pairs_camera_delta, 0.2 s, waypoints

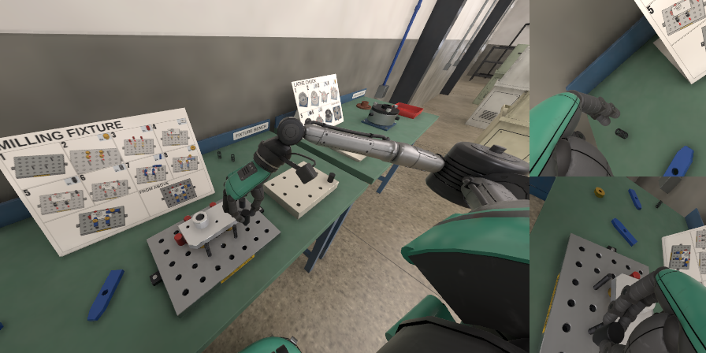R -48 90 427, -3 76 65, -93 22 -30, 13, tips 15 29 124, 24 57 125, 6 58 125, -10 42 56, -22 42 51. L -546 194 204, -4 76 65, 59 55 -60, 95, tips 15 8 124, 23 -102 125, 6 -102 126, -10 -40 66, -22 -40 59. Base. Head -26 35. Camera 475, 4 -76 -65

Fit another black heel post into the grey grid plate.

R: position x=-50 y=+46 z=-49 rotation rx=+0.5 ry=-12.6 rz=-10.3 grip=-13 thumb thumb_x=+1 thumb_y=+20 thumb_z=-6 index index_x=-2 index_y=-10 index_z=-4 middle middle_x=+0 middle_y=-10 middle_z=-5 ring ring_x=+0 ring_y=+1 ring_z=-1 little little_x=+0 little_y=+0 little_z=+0 | L: position x=+0 y=+0 z=+0 rotation rx=-0.2 ry=+0.5 rz=-0.1 grip=-1 thumb thumb_x=+0 thumb_y=-1 thumb_z=+1 index index_x=+1 index_y=+0 index_z=+0 middle middle_x=+0 middle_y=+0 middle_z=+0 ring ring_x=+0 ring_y=+0 ring_z=+0 little little_x=+0 little_y=+0 little_z=+0 | base forward=+0 left=+0 turn_left=+0.0 | head pan=+0.6 tilt=-0.8
